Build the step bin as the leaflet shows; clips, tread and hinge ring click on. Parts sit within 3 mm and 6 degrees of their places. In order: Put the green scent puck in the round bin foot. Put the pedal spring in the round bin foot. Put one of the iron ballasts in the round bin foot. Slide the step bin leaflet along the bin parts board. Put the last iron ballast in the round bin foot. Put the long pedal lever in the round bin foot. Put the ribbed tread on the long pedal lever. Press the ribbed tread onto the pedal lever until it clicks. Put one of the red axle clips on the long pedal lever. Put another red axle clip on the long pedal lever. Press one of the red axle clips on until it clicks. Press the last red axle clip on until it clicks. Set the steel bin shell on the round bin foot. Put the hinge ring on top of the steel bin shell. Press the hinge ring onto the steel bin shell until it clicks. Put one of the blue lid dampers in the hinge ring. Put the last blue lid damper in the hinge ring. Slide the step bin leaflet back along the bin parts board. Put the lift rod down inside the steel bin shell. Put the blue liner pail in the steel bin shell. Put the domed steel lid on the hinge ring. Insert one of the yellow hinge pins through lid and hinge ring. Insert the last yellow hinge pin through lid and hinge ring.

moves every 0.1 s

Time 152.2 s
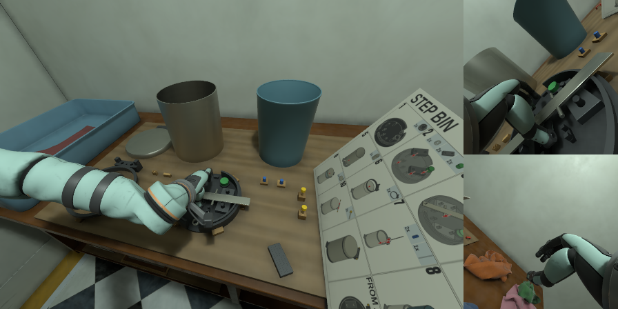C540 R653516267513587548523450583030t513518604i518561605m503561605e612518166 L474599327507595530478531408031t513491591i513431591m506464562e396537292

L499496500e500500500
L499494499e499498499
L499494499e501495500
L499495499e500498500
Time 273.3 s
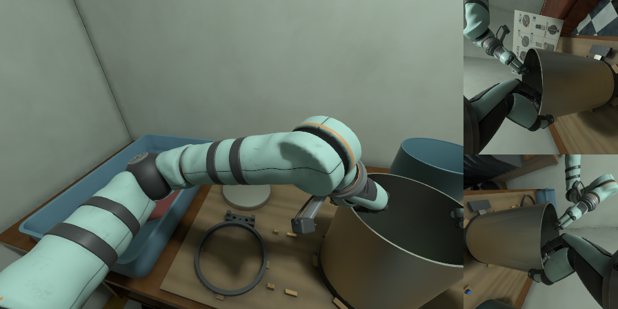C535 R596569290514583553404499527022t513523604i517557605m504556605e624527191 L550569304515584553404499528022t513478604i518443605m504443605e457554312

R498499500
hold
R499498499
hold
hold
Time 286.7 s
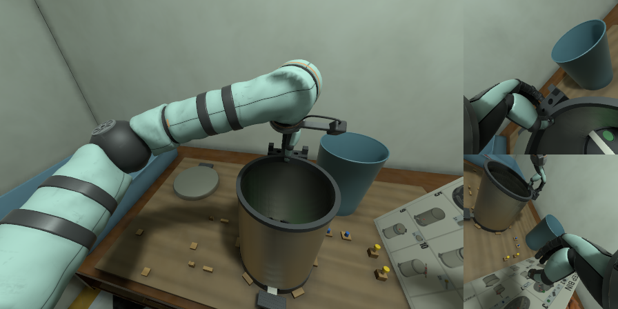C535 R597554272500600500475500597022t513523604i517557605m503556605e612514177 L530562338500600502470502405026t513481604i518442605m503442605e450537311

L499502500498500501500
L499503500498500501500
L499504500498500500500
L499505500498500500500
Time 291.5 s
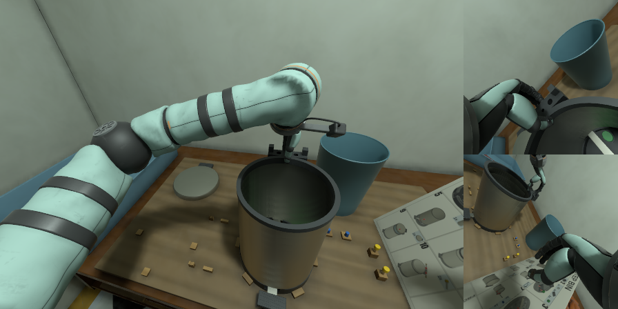C535 R597554272500600500475500597022t513523604i517557605m503556605e612514176 L531563338500600501470501405026t512480604i516442605m503442605e450538311

L499501499498500500500
L498501499498500500500
hold
hold
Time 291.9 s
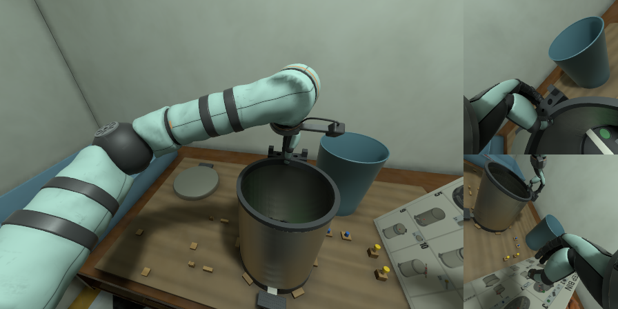C535 R597554271500600500475500597022t513523604i517557605m503556605e612514176 L531564338500600499470499405026t512480604i516442605m503442605e450538311

R499494499500494500500t500502500i500497500m500497500
R498489499500487500500t500504500i500495500m500495500
R493488499500484500500m500495500
R487487500500483500500t500504500i500495500m500495500
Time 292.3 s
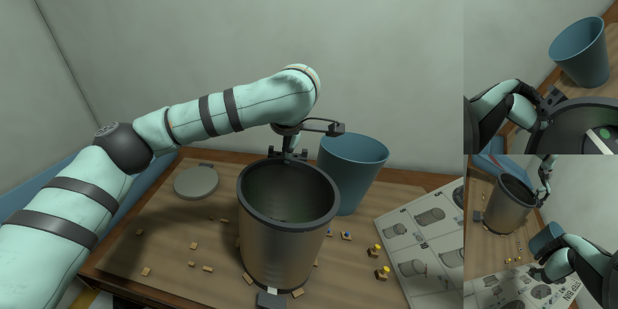C535 R595550271500600500460500591015t513525604i517553605m503552605e615517179 L531564338500600499470499405026t512481604i516442605m503442605e450538311

R477487501500483500500t500503500i500495500m500495500
R466488502500483500500t500503500i500495500m500495500
R458487503500483500500t500503500i500495500m500494500
R454485504500484500500t500503500i500495500m500494500e525537563
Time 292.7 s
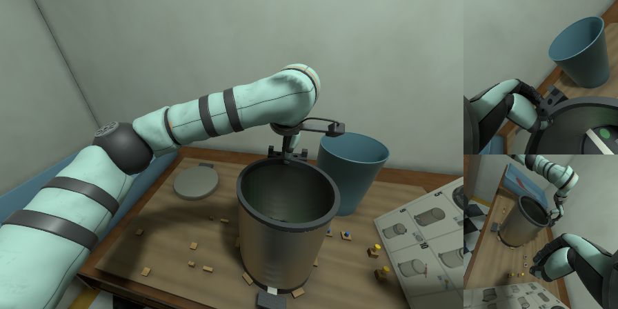C535 R582545273501600500437500578006t513529604i517548606m503547606e623525192 L531564338500600499470499405026t512480604i516442605m503442605e450538312

R453482505500485500500t500504501i500494500e515530572
R452478506500486501500
R452476506500488501500t500505500
R453475506500490500500t500503499i500497499m500499499
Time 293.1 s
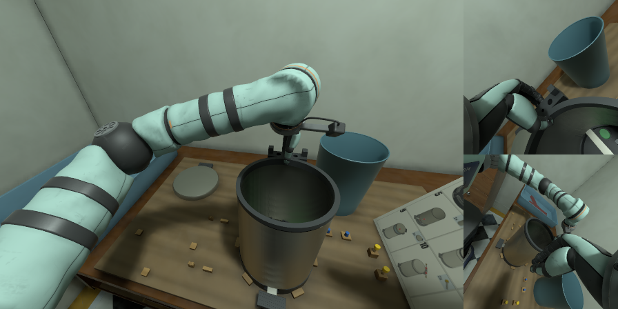C535 R564538275500600500423500564000t513532605i517543606m503542606e625532222 L530564338500600499470499405026t512481604i516442605m503442605e450538311

R453474506500490500500t501509497i500494498m501497499
R453476507500490501500t502517493i499488495m501494497
R453484509501490501500t501510496i499493497m500497498
R452493510501489501500t500503499i499497499m499500500
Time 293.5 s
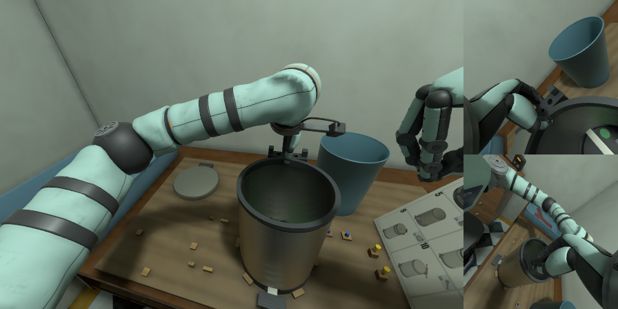C535 R541527280501600500413501550000t512536604i519541605m504540604e615525243 L531564338500600499470499405026t512480604i516442605m503442605e451538311

R455508511500490501500i499498499m500501500
R459522512500491501500i500498499
R467533512501492501500m501500500
R474540511501493501500m500499500
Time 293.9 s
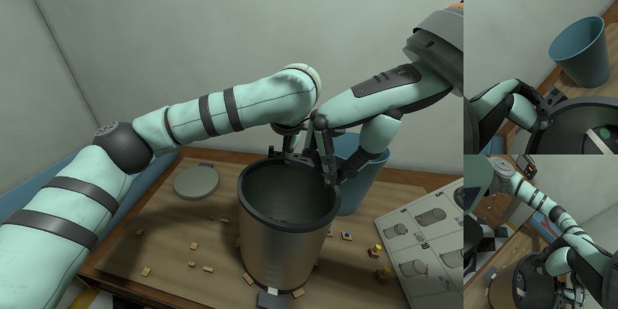C535 R525534285501600500408501538000t512534604i518541605m504541605e605529258 L531564337500600499470499405026t512480604i516442605m503442605e451538311

R478541510500493501500t501503499e488536522
R482537508500494501500
R489530504501496501500
R495522501501497500500t500503499i500501500
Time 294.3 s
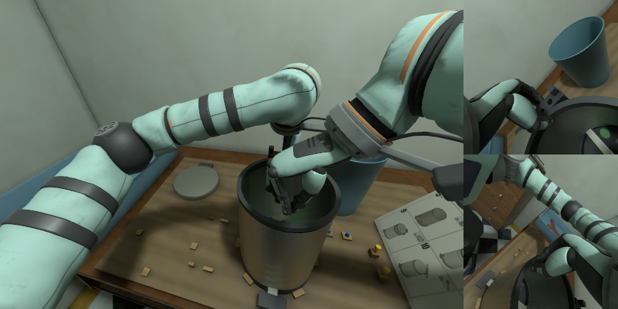C535 R516553289500600500404500529000t512533604i518540605m503540605e600542265 L531564337500600499470499405026t512481604i516442605m503442605e451538311

R498511499
hold
hold
hold
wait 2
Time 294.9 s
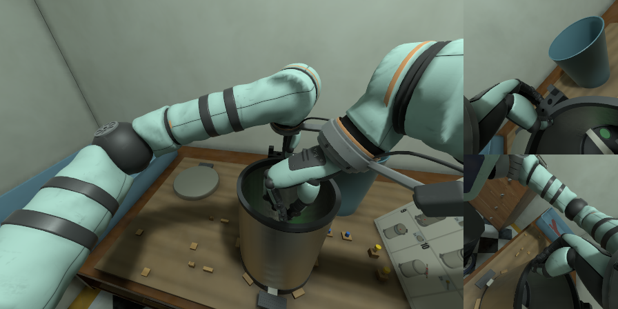C535 R516556289500600500404500527000t512533604i518540605m503540605e600544266 L531564337500600499470499405026t512480604i516442605m503442605e451538311

R501499499t500503498
hold
hold
Lt503474491i501517495
hold
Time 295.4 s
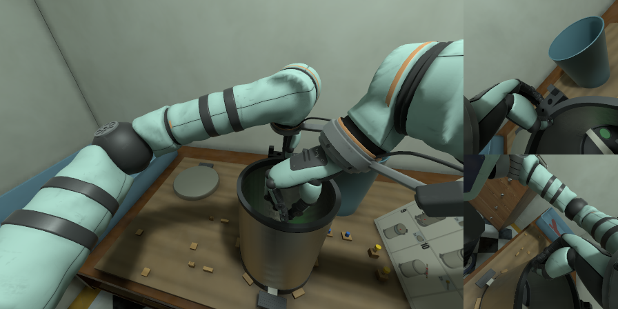C535 R516556289500600500404500527000t512533604i518540605m503540605e601544266 L531564337500600499470499405026t512480604i517442605m503442605e451538311

R499499498 Lt503470488i501521493m500512496
R500505498 Lt505460480i499528489m500516494
R500510498 Lt505459479i498528488
R500510499 L500500498t505457477i497530487m501518493
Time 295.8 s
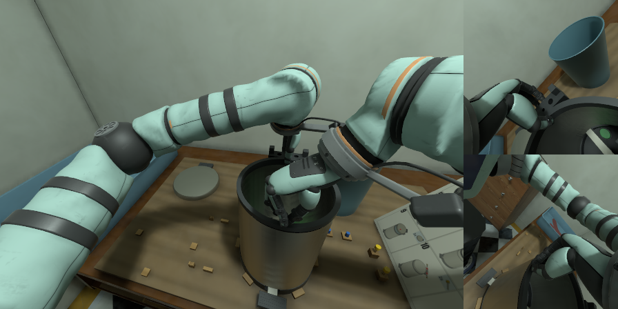C535 R516559289500600500404500527000t512533604i518540605m503540605e601546265 L531564337500600499470499405025t513480604i520443605m503442605e451538311

R499508499 L499501498
R499507499 L499502498
R499506499 L499504498
R499507499t502518492i499491495m501495497 L499507499
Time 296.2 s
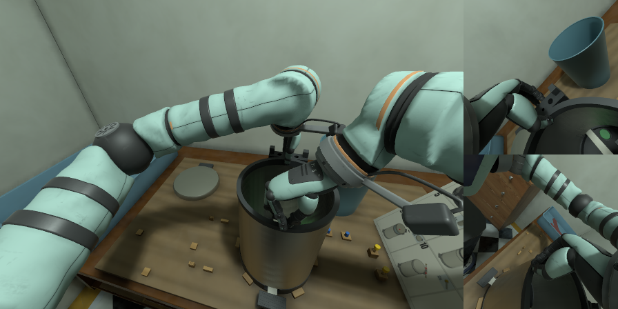C535 R516562290500600501404500527000t511534603i518540605m503540605e602548266 L531565338500600500470500405025t512480604i519442605m504442605e451538312

R499509500t505532482i498481488m501490494 L499508499
Rt508539473i497476483m501486491
R498508499i496480485 L498507499t506458478i497531486
Rt508533476
R497507500499500500500i498482487
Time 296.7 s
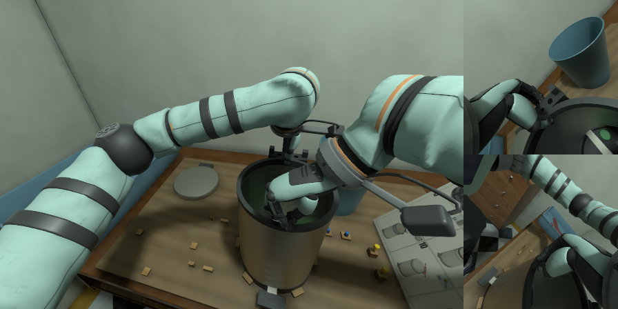C535 R517562290500600501404500528000t510541601i517532601m503541604e602549266 L531565338500600500470500405025t512480604i519442605m504442605e450539312

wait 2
R497503500t509533476 L498505499
R497498500 L498502499
R497494499 L498500499
R498489499 L498499498
